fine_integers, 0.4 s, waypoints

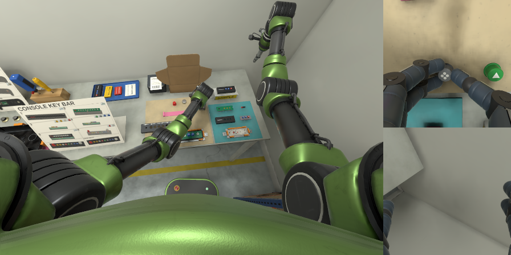R 859 -358 307, 70 -12 -71, 70 -12 71, 126, tips 0 -75 146, 12 74 147, -12 74 147. L 644 -57 17, -4 0 -100, 100 -2 -4, 7, tips 0 13 145, 12 -11 147, -12 -12 146. Camera 97 0 835, 43 1 -90, 2 -100 0
85887,-35788,30730,18847,15816,6589,12610,0,-7489,14557,1152,7370,14671,-1151,7370,14671,64365,-5672,1698,-22179,-21825,472,697,0,1250,14489,1152,-1123,14689,-1152,-1190,14619

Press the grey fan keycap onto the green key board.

85849,-35714,30736,18844,15816,6586,12610,0,-7483,14560,1152,7360,14675,-1151,7360,14675,62274,-4633,5553,-22221,-21670,586,0,0,-147,13950,1152,67,14206,-1151,-317,14293
